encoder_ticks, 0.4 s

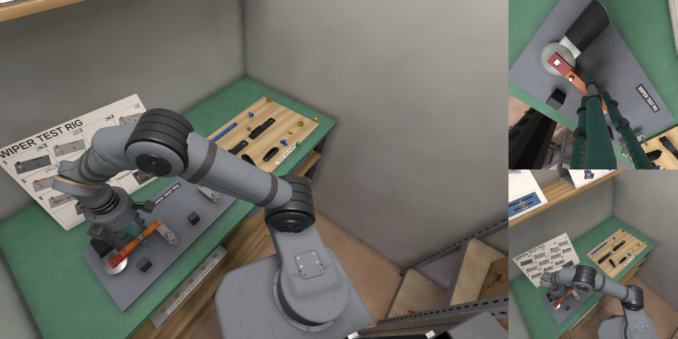R joints 6 -73 45 83 -16 62 -70, 383 382 54, -1 -1 -100, 87 50 -1, 38. Torso joints 745. Camera 10 143 731, 57 -21 -79, -35 -94 0
2113,1221,2555,2988,1863,2759,1250,38,745

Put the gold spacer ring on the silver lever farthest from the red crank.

2107,1229,2538,2987,1854,2781,1243,38,745
